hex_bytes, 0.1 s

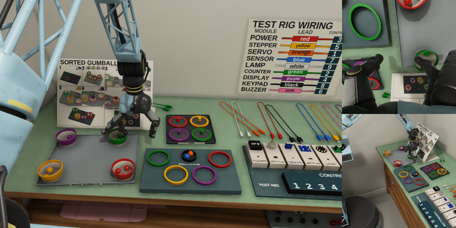R -120 599 795, 1 100 0, -99 1 13, 84, tips 0 -55 176, 30 123 158, 0 53 178, -30 120 161. Camera 679, 1 54 84, 100 -1 0

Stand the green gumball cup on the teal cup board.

7C79107FB80B80480C668800800800800800800800800800800800800
